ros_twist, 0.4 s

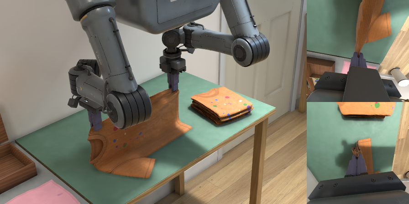R 188 -207 173, 0 0 -100, -100 -4 0, 5. L 173 177 175, 0 0 -100, -100 -4 0, 5. Base. Camera -930 877 973, 66 -58 -49, -68 -73 -5

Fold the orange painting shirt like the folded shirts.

right_twist: {linear: {x: -0.013, y: -0.001, z: 0.014}, angular: {x: 0.00, y: 0.00, z: 0.00}}
right_gripper: {position: 0.007}
left_twist: {linear: {x: -0.014, y: -0.003, z: 0.011}, angular: {x: 0.00, y: 0.00, z: 0.00}}
left_gripper: {position: 0.007}
cmd_vel: {linear: {x: 0.000, y: 0.000}, angular: {z: 0.000}}
